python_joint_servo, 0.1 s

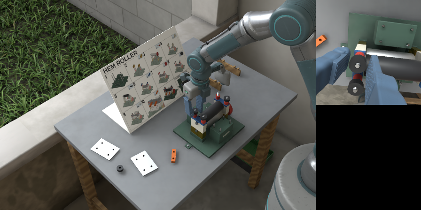R joints -13 28 111 0 41 -163, 521 109 152, 0 0 -100, -7 -100 0, 29. Torso joints 193. Base. Camera -177 817 1189, 56 -42 -72, -62 -78 -3
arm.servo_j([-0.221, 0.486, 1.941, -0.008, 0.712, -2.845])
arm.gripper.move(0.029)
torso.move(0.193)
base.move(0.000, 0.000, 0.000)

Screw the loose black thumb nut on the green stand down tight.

arm.servo_j([-0.230, 0.487, 1.942, -0.011, 0.706, -2.874])
arm.gripper.move(0.000)
